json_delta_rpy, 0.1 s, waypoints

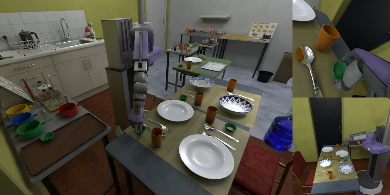R 329 -556 29, 0 0 -100, 28 -96 0, 48, tips 15 14 122, 24 77 123, 6 77 123, -8 29 64, -17 31 56. Base. Camera 647 -1054 609, -41 74 -53, 89 46 -3

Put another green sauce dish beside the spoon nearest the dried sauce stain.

{"arm": {"position": {"x": 1.4, "y": 1.1, "z": -12.7}, "rotation": {"roll": 0.2, "pitch": -0.2, "yaw": 0.1}, "grip": 0.36, "thumb": {"thumb_x": 1.0, "thumb_y": 14.4, "thumb_z": -2.2}, "index": {"index_x": -1.6, "index_y": -7.4, "index_z": -0.5}, "middle": {"middle_x": -0.3, "middle_y": -9.3, "middle_z": -2.0}, "ring": {"ring_x": -0.3, "ring_y": 0.3, "ring_z": -1.6}, "little": {"little_x": 0.0, "little_y": 0.1, "little_z": 1.2}}, "base": {"forward": -0.1, "left": 0.3, "turn_left": 0.0}}
